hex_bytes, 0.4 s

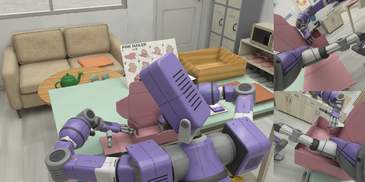R 152 865 1097, 10 98 -15, -98 7 -20, 13, tips 122 1 31, 20 32 95, 3 27 94, -6 33 95. L -105 858 1024, 17 98 5, -92 18 -35, 96, tips 122 -1 32, 23 -142 99, 4 -151 105, -17 -142 100. Base. Camera 1679, 0 48 88, 100 1 0

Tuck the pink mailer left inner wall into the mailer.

800800800800800800DAB80080080080080080080080080080080080074768F8AE8008008000008008008008367DD7C980180F81080681E82B800800800
